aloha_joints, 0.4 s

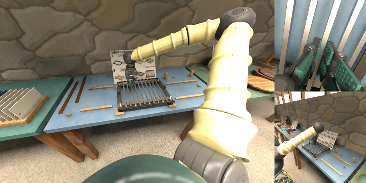R joints 143 49 32 116 -65 -66 65, 652 -310 74, 1 0 -100, 35 94 0, 10. Torso joints 465. Base. Head -31 41. Camera 122 -44 522, 65 -39 -65, -52 -86 0
[2.504, 0.847, 0.558, 2.024, -1.133, -1.155, 1.137, 0.09, 0.465, 0.000, 0.000, 0.000, -0.543, 0.708]

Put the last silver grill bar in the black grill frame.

[2.501, 0.848, 0.555, 2.029, -1.137, -1.150, 1.141, 0.19, 0.465, 0.000, 0.000, 0.000, -0.543, 0.708]
